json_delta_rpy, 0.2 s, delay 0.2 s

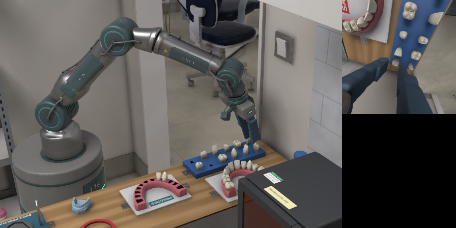R 719 143 76, 20 21 -96, -76 65 -2, 27. Camera 1175 -1347 958, -40 80 -46, 90 43 -4

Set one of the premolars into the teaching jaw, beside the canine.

{"arm": {"position": {"x": -0.3, "y": 1.7, "z": 0.6}, "rotation": {"roll": 0.1, "pitch": 0.2, "yaw": 0.1}}}
